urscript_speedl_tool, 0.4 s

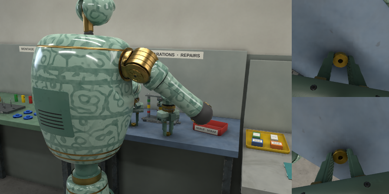R 116 505 1245, 0 100 0, 85 1 52, 28. L -67 507 1380, 1 100 0, -99 1 -13, 28. Base. Camera 1372, 0 25 97, 100 -1 0

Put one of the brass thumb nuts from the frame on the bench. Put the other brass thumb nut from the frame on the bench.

speedl(in_tool([0.001, -0.001, -0.001, -0.02, -0.01, 0.02]), a=5) # right
rq_move(149) # right
speedl(in_tool([-0.001, 0.001, -0.002, 0.00, 0.00, 0.00]), a=5) # left
rq_move(149) # left
set_base([0.000, 0.000, 0.000])
